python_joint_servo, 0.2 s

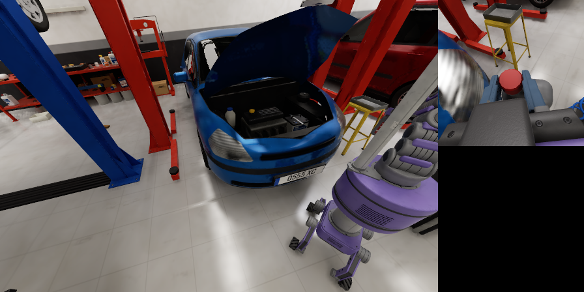R joints -6 14 4 29 -1 -14 -5, 729 51 940, 89 7 -46, 8 -100 0, 37. Torso joints 21. Base. Camera -885 305 1586, 52 55 -65, 67 -73 -8
arm.servo_j([-0.098, 0.239, 0.061, 0.508, -0.019, -0.236, -0.092])
arm.gripper.move(0.037)
torso.move(0.021)
base.move(0.000, 0.000, 0.000)

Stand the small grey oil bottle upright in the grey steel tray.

arm.servo_j([-0.097, 0.239, 0.058, 0.510, -0.015, -0.240, -0.094])
arm.gripper.move(0.000)
base.move(0.053, -0.002, 0.002)
